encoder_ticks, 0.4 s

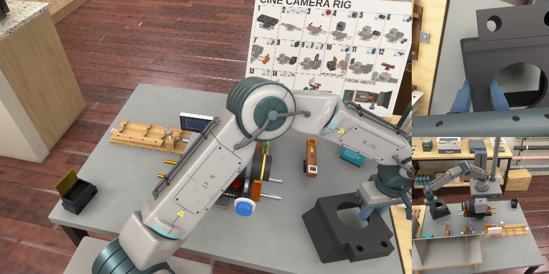R joints 35 46 -38 83 31 60 79, 370 -501 106, 0 -1 -100, -38 93 -1, 27. Torso joints 580. Base. Camera -112 -196 795, 68 18 -71, 23 -97 -2
2441,2575,1614,2996,2396,2736,2945,27,580,0,0,2048

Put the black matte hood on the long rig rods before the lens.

2453,2504,1702,3077,2317,2687,2610,0,580,0,0,2048
